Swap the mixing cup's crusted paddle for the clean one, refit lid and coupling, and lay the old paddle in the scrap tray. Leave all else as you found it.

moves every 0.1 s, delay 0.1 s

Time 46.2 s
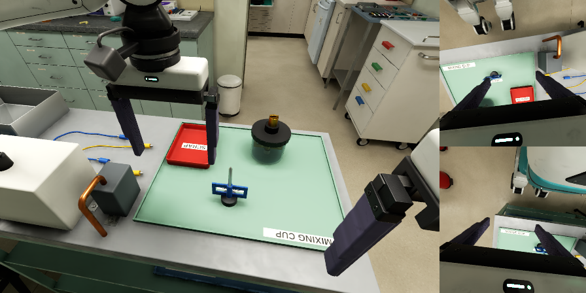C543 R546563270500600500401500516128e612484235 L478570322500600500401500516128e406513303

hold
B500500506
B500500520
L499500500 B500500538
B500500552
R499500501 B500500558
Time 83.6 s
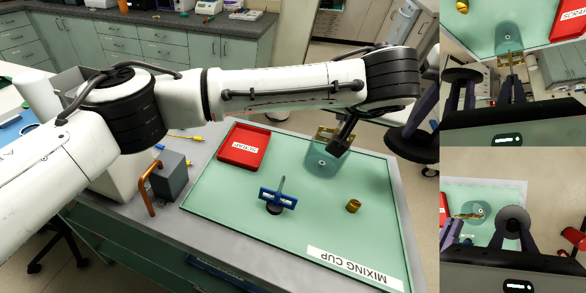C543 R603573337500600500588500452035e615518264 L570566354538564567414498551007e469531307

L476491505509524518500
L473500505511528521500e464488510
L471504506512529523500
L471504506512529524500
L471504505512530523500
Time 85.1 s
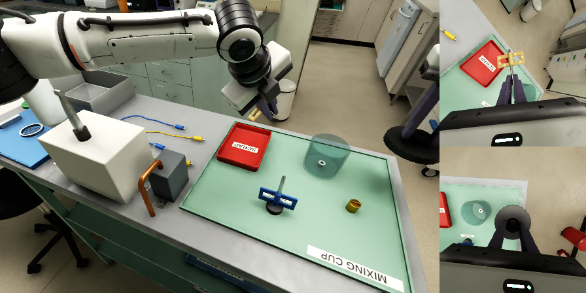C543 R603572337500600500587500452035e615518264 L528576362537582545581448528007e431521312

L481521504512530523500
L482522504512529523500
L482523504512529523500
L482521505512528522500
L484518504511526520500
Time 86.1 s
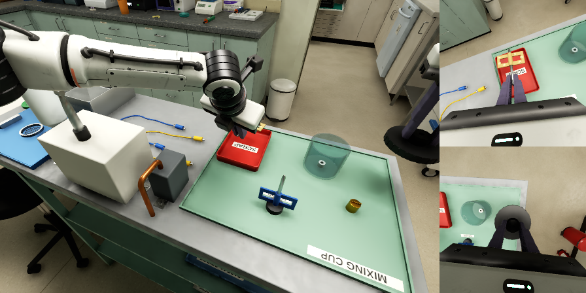C543 R603572337500600500588500452035e615518264 L513593366521585549584510446007e428522311

hold
L501507499e501500500
L501515500
L500525500
L500532500
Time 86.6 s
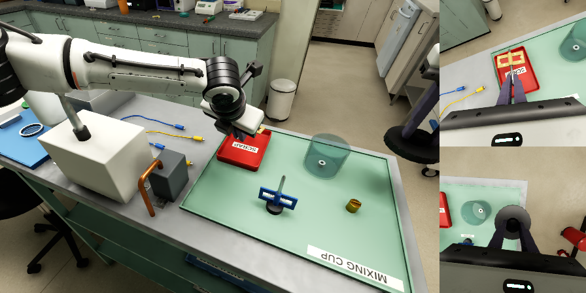C543 R603572337500600500588500452035e615518264 L513597366521584549584511446007e429524312

L500529500
L500519500500500500517
R500499499 L500509500
hold
hold
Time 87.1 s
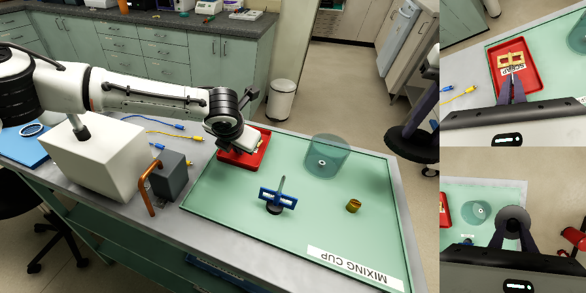C543 R603572337500600500588500452035e615518264 L513609366521585549583511446007e430529313

R500500500
hold
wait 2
L499493498
L498484495500500500516
L496473489499498499500
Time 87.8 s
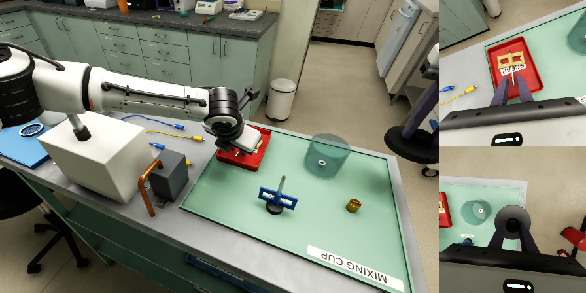C543 R603572337500600500588500452035e615518264 L513606365521585549583510446024e429527312

L496466484496495497500e491480496
L498472479489485492500e491484496
L500483476482475486500e493494498
L501489474479470484500
L502490473478470484500
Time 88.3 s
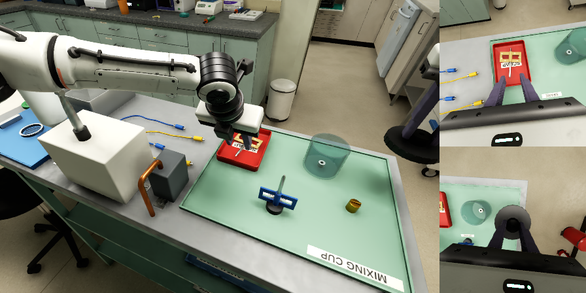C543 R603572337500600500588500452035e615518264 L512593355523590538595488471040e424522311

L504490472478470483500
L505490472478470483500
L505490472478470484500e486504497
L506490473478470484500e484503496
L508491475478470483500e481505495
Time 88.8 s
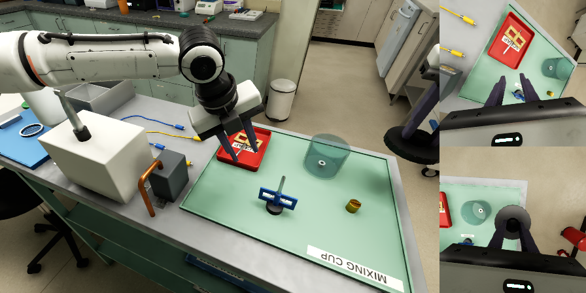C543 R603572337500600500587500452035e615518264 L514587340536592516584460537040e416524309

L508492478478470483500e481509495
L508493480478470483500
L509493481478469484500
L509493481478469484500
L509493482479470483500
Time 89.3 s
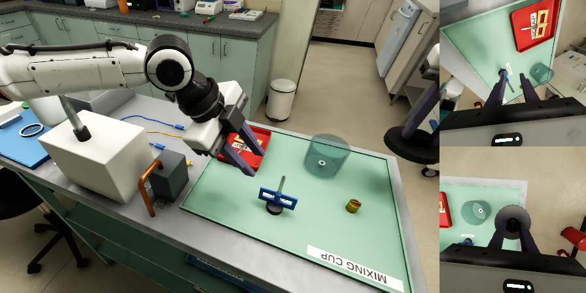C543 R603573337500600500588500452035e615518264 L519583328557581508533468589040e406530306

L509494483479471484500e483505492
L509494484481474485500e486503493
L507496488486481489500e492506496
L504497493490488493500e496506498
L501499498495494497500
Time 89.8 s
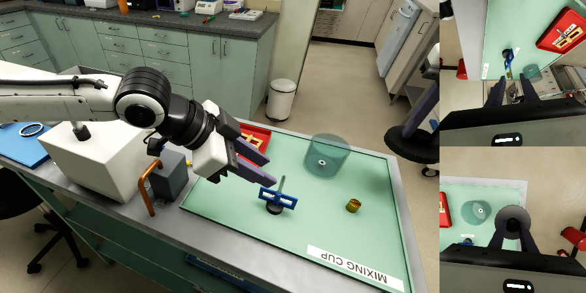C543 R603573337500600500588500452035e616518264 L523581320572568513485497599040e399533303

L500501499498498499500
hold
hold
hold
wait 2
L504504501500500500490
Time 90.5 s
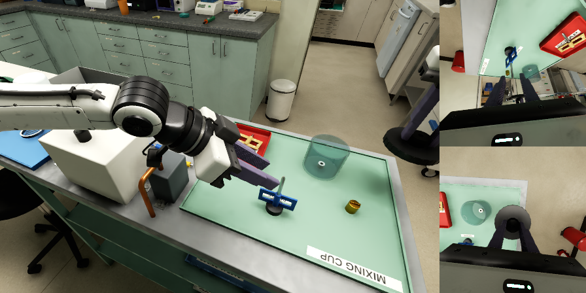C543 R603573337500600500588500452035e616519264 L523581320573567514481500598040e399534303

L509508501
L516514502
L520517503
L517515503
L511510502
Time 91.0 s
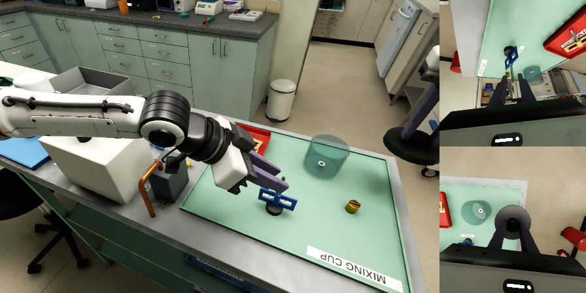C543 R603573337500600500588500452035e615518264 L531588321573567513481501598030e407538307

L505505500
L501502500
hold
L499500500501500500470
hold
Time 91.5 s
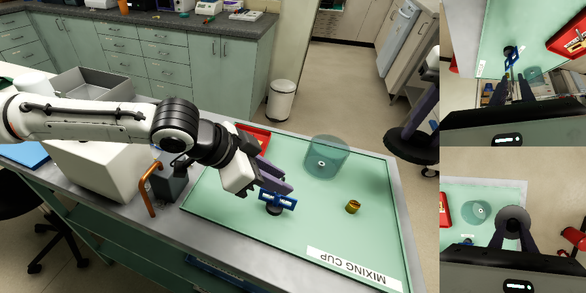C543 R603573337500600500588500452035e616519264 L532589321573567514481500598030e408539307

hold
hold
hold
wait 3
L500492501
L501482501
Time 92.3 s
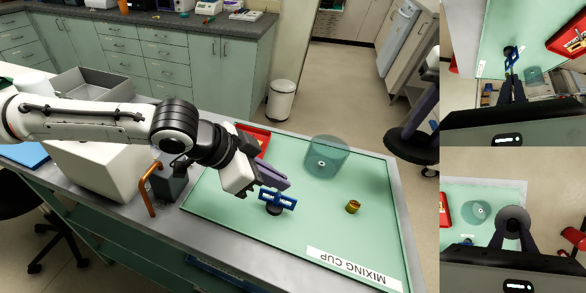C543 R603573337500600500588500452035e616519264 L532589321573567514481500598006e408538307

Re499500500 L504468504e504480502
L510459508500501500500e510475503
L519457515
L528462523500502500500
L535474529500503500500
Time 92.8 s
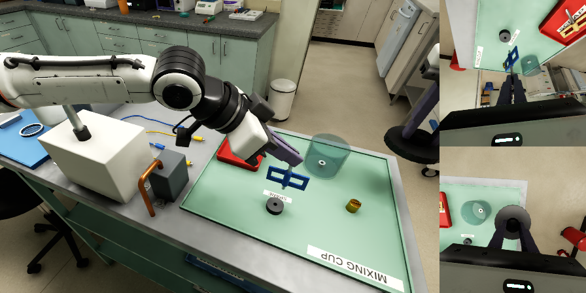C543 R603572337500600500587500452035e615518264 L539569326573567513483500598006e417527310

L540485533
L542494535501502499500
L542499535501502499500
L540501535501501499500
L537501533501501499500
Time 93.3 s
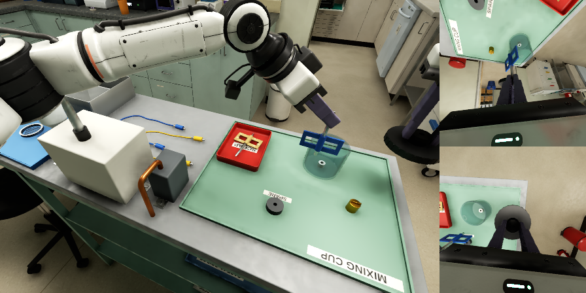C543 R603572337500600500588500452035e615518264 L561563344574567508488501599006e444530313

L528502524
L517502515501500500500
L507501508
L502501503
hold
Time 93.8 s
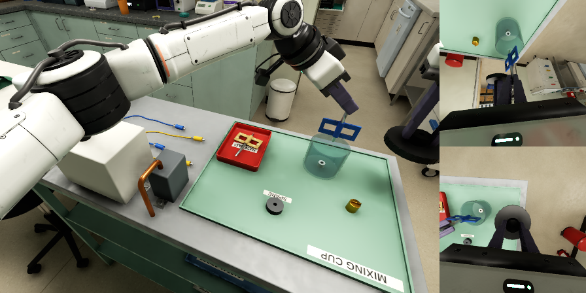C543 R603572337500600500588500452035e615518264 L571564353574567508490500599006e457531311

hold
hold
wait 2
L499505501
L499511501e499504501
L499519501e497507501
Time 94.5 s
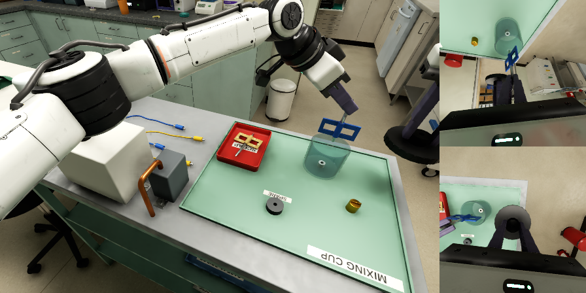C543 R603572337500600500588500452035e615518264 L571566353574567508490500599006e457532311

L499524501e496511501
L499529500e498514501
L500530500
L500525500
L500518500
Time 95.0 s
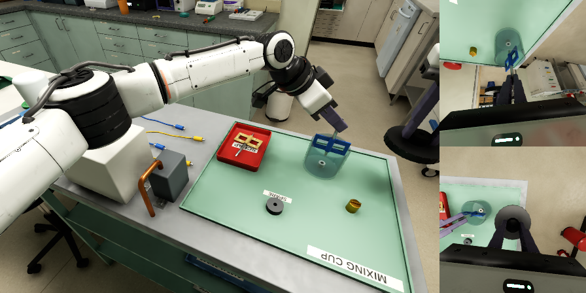C543 R603572337500600500588500452035e615518264 L571580353574567508490500599006e456540311

L500513500
L500511499
L500509500
L500508500
L500504500
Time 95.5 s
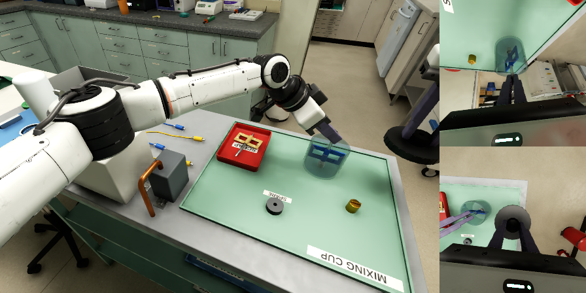C543 R603573337500600500588500452035e615518264 L571587353574567508490500599006e456543311

L500501500
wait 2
L500501500500500500540
L500501500500500500540
L500501500500500500540
L500501500500500500540
L500500500500500500540
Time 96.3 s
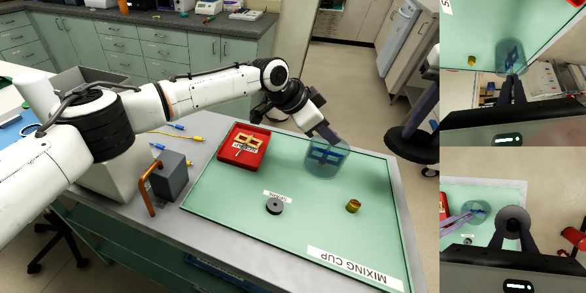C543 R603573337500600500588500452035e615518264 L571588353574567508490500599025e456544311

L500499500500500500540
L500499500500500500540
L500499500500500500540
L501500500500500500540
L500500500500500500540
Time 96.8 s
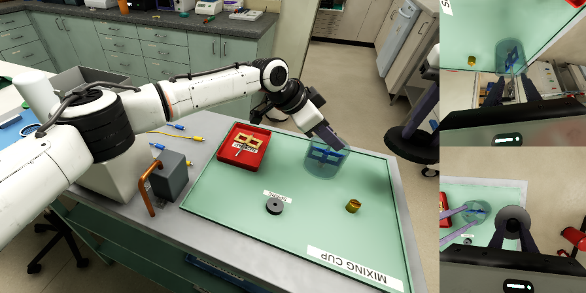C543 R603573337500600500588500452035e615518264 L571588353574567508490500599046e456543311

L500500500500500500540
L500500500500500500540
L500500500500500500540
L500500500500500500538
hold
